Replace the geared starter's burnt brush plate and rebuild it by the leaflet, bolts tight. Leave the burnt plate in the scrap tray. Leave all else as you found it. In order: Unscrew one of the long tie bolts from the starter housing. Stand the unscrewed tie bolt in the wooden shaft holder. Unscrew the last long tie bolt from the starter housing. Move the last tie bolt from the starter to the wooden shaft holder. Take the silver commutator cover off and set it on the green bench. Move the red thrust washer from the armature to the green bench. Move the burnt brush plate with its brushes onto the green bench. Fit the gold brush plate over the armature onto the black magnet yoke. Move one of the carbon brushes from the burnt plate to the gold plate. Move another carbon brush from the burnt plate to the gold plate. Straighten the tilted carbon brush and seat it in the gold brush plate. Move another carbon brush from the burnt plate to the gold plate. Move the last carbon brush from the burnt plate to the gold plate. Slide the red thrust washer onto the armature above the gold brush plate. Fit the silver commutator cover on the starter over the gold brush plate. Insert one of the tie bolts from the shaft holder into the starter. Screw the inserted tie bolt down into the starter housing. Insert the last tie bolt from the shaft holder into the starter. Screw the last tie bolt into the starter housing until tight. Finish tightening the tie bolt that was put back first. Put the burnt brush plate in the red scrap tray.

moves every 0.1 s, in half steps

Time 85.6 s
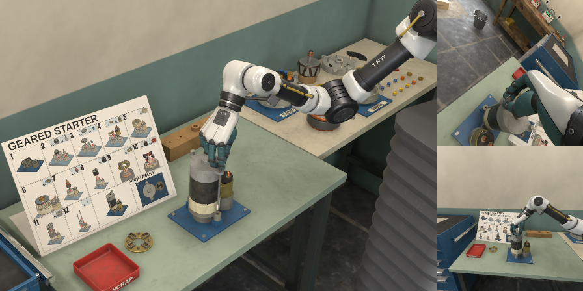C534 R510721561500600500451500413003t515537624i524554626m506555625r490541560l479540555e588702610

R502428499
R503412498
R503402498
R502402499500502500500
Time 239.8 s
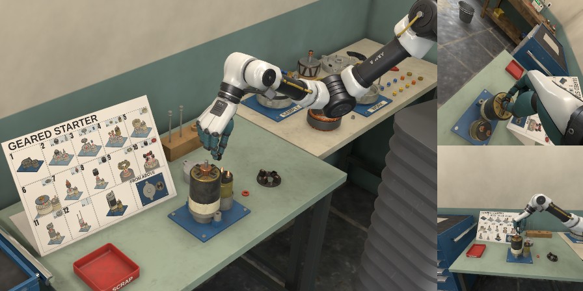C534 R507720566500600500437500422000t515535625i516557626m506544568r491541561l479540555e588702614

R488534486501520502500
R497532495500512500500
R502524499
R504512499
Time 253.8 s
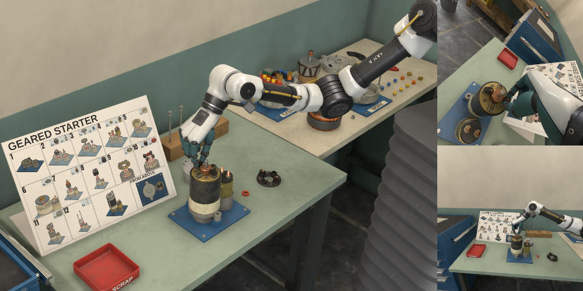C534 R496731574500600501430501428000t515536625i516557626m507544568r490541561l478540555e586700613

R503506501
hold
hold
hold
Rt500502499i500497499
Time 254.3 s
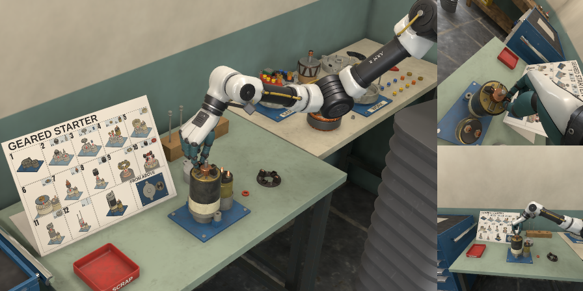C534 R496732574500600501430501428000t515536625i516557626m507544568r490541561l478540555e586700613

Rt500499500i500499500
Rt500498500i500502500
Rt500496500i499505500
Rt500493500i499509499m500500502r500500501l500500501
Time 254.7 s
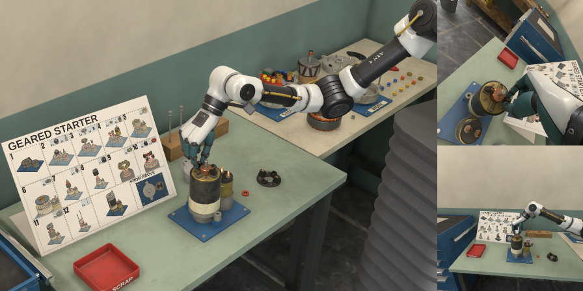C534 R496732574500600501430501428003t515533625i516559626m507544568r490541561l478540555e586700613

Rt500495500m500499503r500500502l500500502
Rt500498500i500504500m500499504r500499503
Rr500499503l500500502
R503492498498500501500i500499500m500500502r500500502
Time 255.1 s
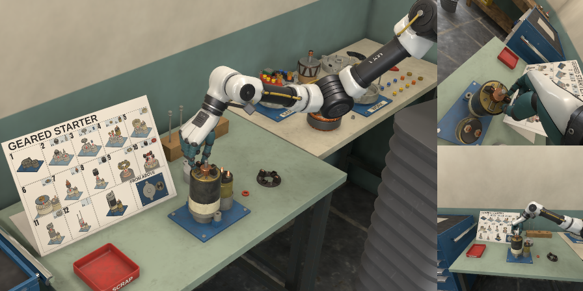C534 R496732574500600501430501428010t515529625i515566626m507543572r490540564l478540557e586700613

R503486498m500501502r500500502
R504476499497500499500l501500501
R504464499i500499500
R510456493500496500500
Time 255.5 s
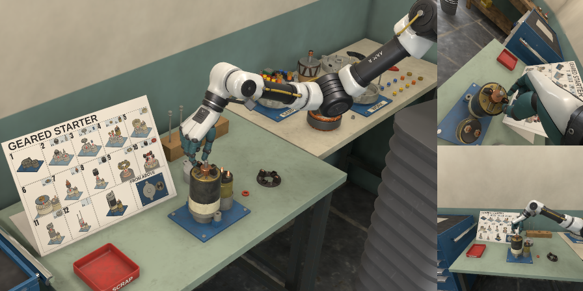C534 R496728574500600499430500428010t515529625i515565625m507544574r490540566l479540558e585699614

R519452482500490500500l500499501
R530460472500490500500
R538476467500496500500
R538498467500502500500
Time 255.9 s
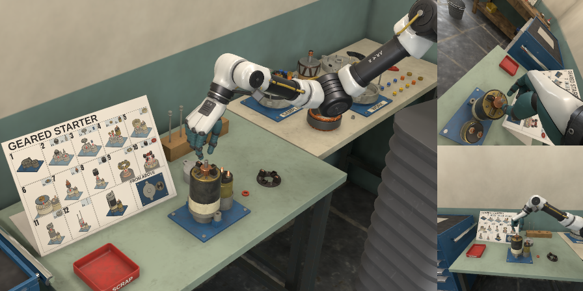C534 R501721569500600500434500425010t515529625i515564625m507544574r490540566l478539559e586700613

R531516474500504500500
R520526484500504500500
R512526492
R505518497
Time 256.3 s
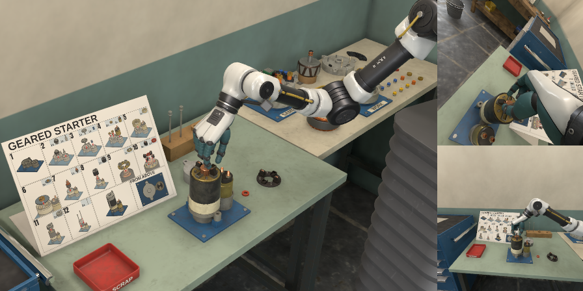C534 R505726565500600500432500426010t515529625i515564625m507544574r490540566l478539559e590704611

R502506499
hold
hold
hold
R500504500500498500500
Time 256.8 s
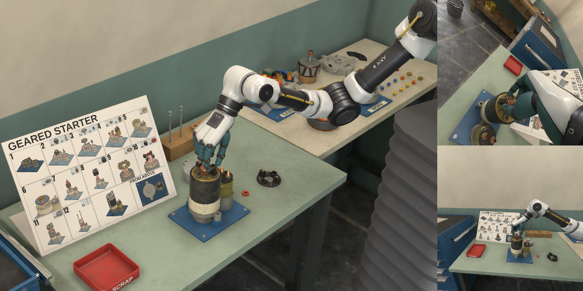C534 R505727565500600500432500426010t515529625i515564625m507544574r490540566l478539559e591704610

R498510501
R499512503500498500500
R499512503
R500508500
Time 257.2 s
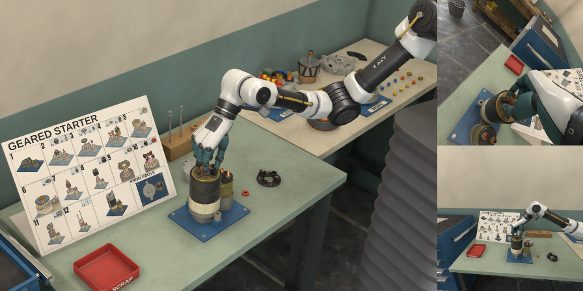C534 R504730566500600500433500425010t515529625i515564625m507544574r490540566l478539559e591704611

R502504499
hold
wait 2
Rt500506500i500495500
hold
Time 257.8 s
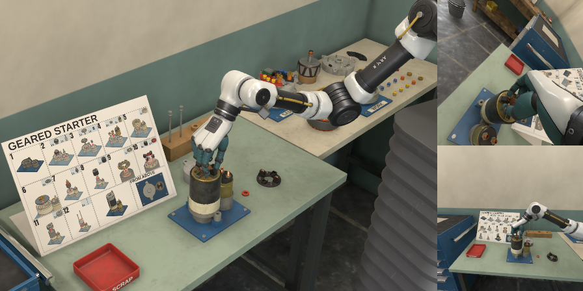C534 R504731566500600500433500425009t515530625i515564626m507544574r490540566l478539559e591704611

Rt500506500i500495500
Rt500506500i501494500
Rt500505500i501495500
Rt500501500i500497500
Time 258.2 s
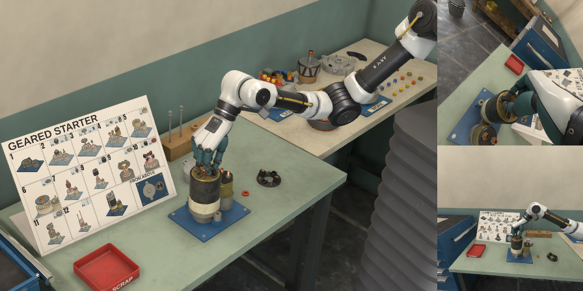C534 R504731566500600500433500425000t515536625i516558626m507544574r490540566l478539559e591704611

Rt501505498i501495498m499500499r500500499l501500499
Rm500500497r500500497l501500498
Rt500508498i501493498l501500497
Rm500500497r500500497
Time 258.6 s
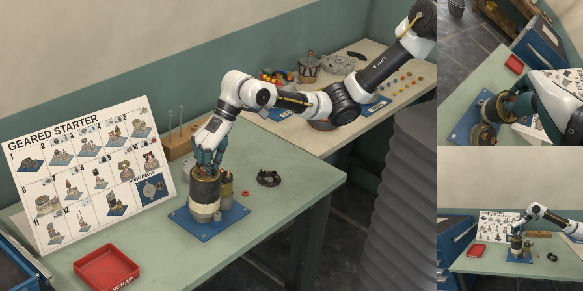C534 R504731566500600500433500425000t515536625i516557626m507544571r490540564l479539557e591704611

hold
Rm500500498r500501498l500501499
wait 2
R503494498
R503490498
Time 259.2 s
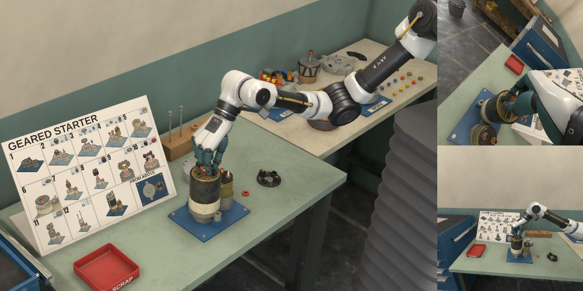C534 R504731566500600500433500425000t515537625i516557626m507544569r490541561l479540556e591704611

R502486499
R503484501
R503482501
R502482499
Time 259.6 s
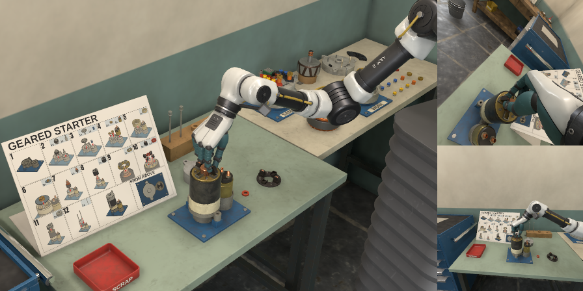C534 R505728566500600500433500425000t515537625i516557626m507544569r490541561l479540556e590704611

R502486499
hold
hold
hold
R503496498505500507500
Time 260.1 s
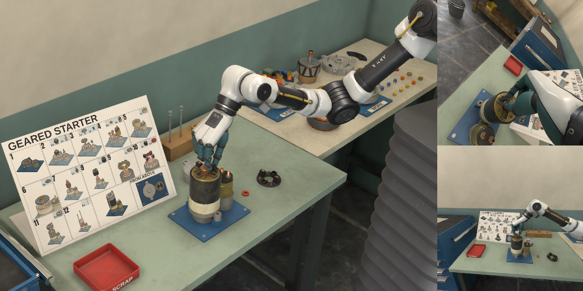C534 R504727566500600500433500425000t515537625i516557626m507544569r490541561l479540556e590703611

R507498495513502515500
R510498493519502524500
R511498495518502526500
R509498496518504526500t502507498m500500499l500500499
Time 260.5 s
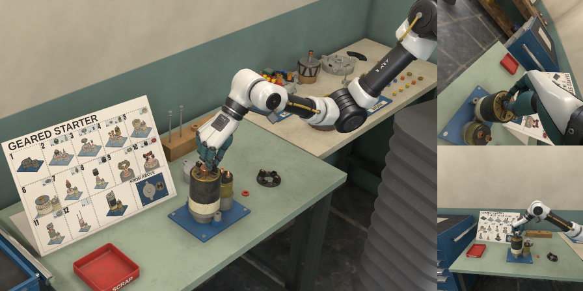C534 R505727566486599510433498426000t515537625i516557626m507544569r490541561l479540556e596708606

R509500496518504526500
R508500494519504528500
R509504496521504527500
R508504494516502520500
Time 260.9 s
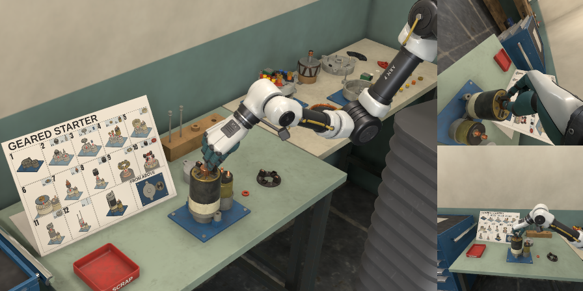C534 R505728566469592523431495428000t516537625i516557626m507544568r490541561l479540555e605712599

R505506497
R502508499502500503500
R503508501
R503506498
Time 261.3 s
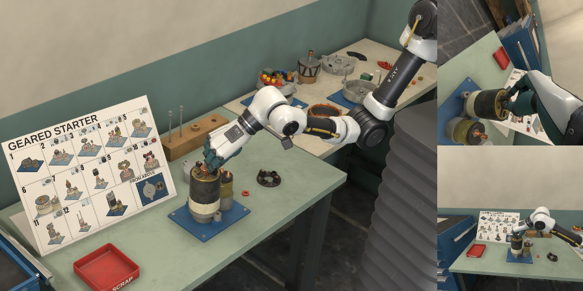C534 R506730565464590527431494428000t516537625i516557626m507544568r490541561l479540555e607713597

R505506497
R505510497
R503512498
R502496499500500500500
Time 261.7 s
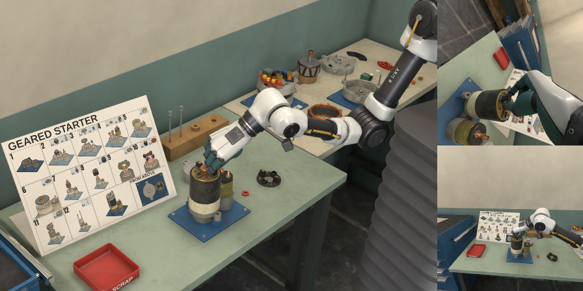C534 R506730565464589527431494428000t514537625i516558626m507544568r490541561l479540555e608714596

hold
hold
hold
hold
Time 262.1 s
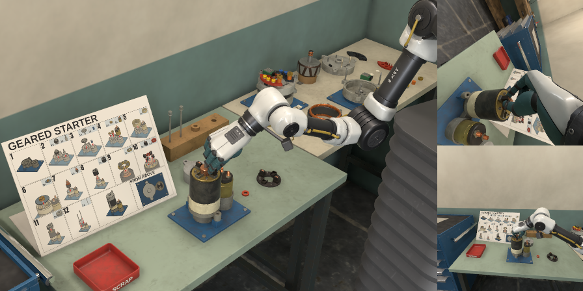C534 R506730565464589527431494428000t516537625i516558626m507544568r490541561l479540555e608714597

hold
hold
R504494499
R504492499499502498500
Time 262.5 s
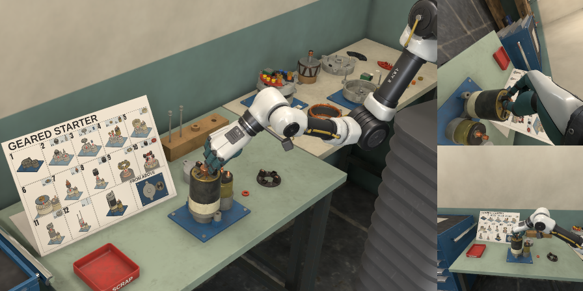C534 R506730565464589526431494428000t516537625i516558626m507544568r490541561l479540555e608714597

hold
R505496497
R505502497
R503506498
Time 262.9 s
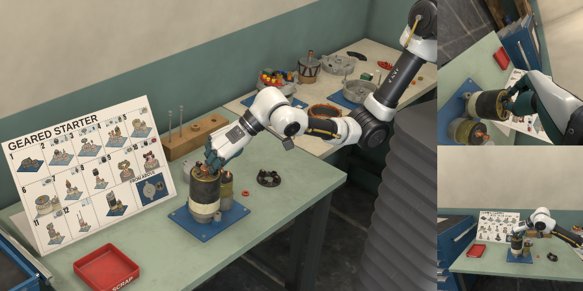C534 R507730565465590526431494428000t516537625i516558626m507544568r490541561l479540555e608714596

R502508499
R502508499
R502496499
hold
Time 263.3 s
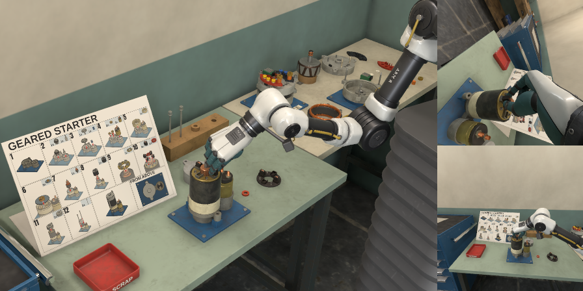C534 R507730565465590526431494428000t515537625i516558626m507544568r490541561l479540555e608714596

hold
R502498499
hold
hold
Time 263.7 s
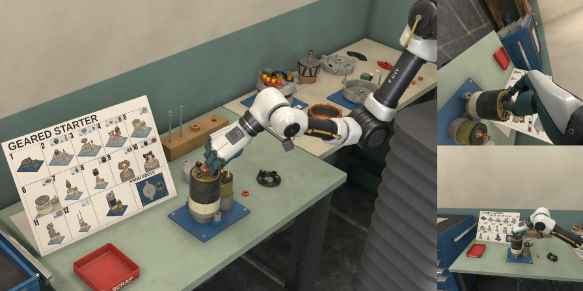C534 R506730565465590526431494428000t516537625i516558626m507544568r490541561l479540555e608714596

Rt500504499i501495499
Rt500501500i500499500
Rt500498500i500501500
Rt500496500i499503500
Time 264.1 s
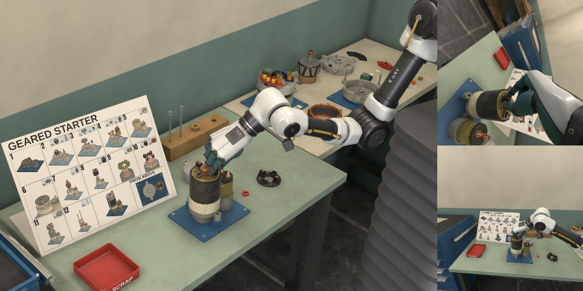C534 R507730565465590526431494428000t515536625i516559627m507544568r490541561l479540555e608714596

Rt500494499i499506499m500500501r500500501l500500501
Rt500493500i499507499m500500502r500500502l500500502
Rt500496500i500504499m500499504l500499503
Rr500500502
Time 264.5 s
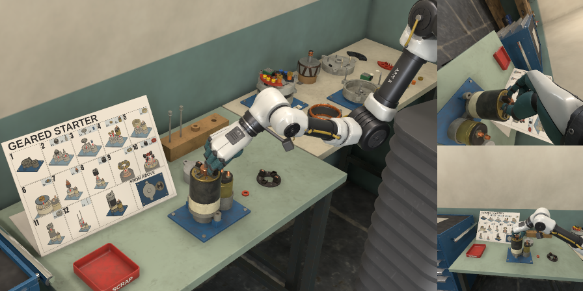C534 R507730565465590526431494428010t515529625i515565625m507544570r490541563l478540557e608714596

R502494499498500497500i500499500m500500503r500500502l501499503
R500486500491500487500
R498478501481498476500m499501502r500500502
R497474502478498471500
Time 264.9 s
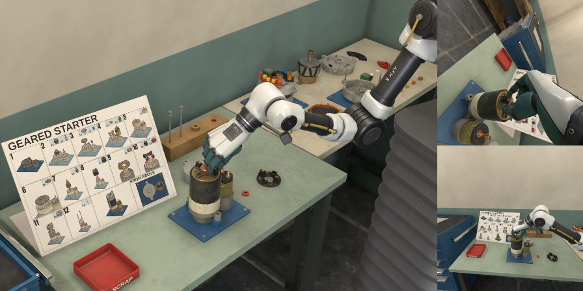C534 R507729565473594520430495428010t515529625i515564626m507544573r490541565l479539559e604712599

R498478504478498471500r500499501
R497484502478498471500
R498492501478500471500
R498494501484500477500
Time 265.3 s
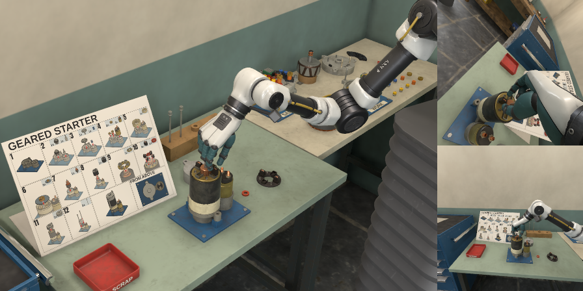C534 R506726565493600505431499428010t515529625i515564626m506544574r490540566l479539560e594707607

R501496502489500484500
hold
hold
hold
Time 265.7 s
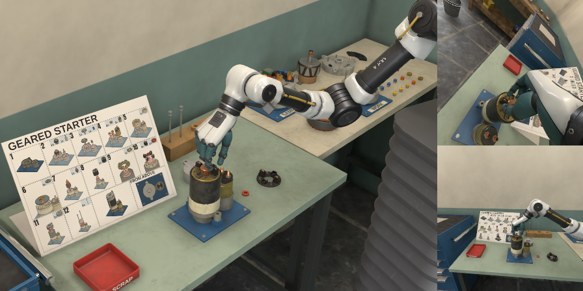C534 R506726565500600500430500428010t515529625i515564626m506544574r490540566l479539560e592705610

R503502498500504500500
R502508496498510501500
R501512497498510501500
R502510499501508502500
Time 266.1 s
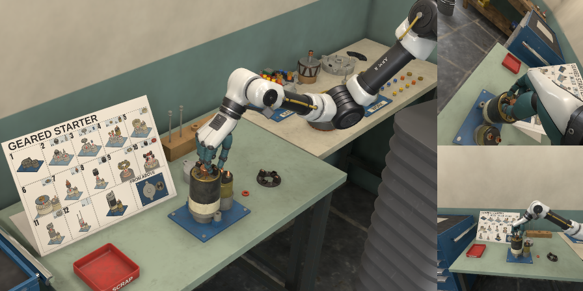C534 R506728565500600500427500432010t515529625i515564626m506544574r490540566l479539560e593706609

R502506499
R503502498500502500500
hold
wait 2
Rt500507500i501495500
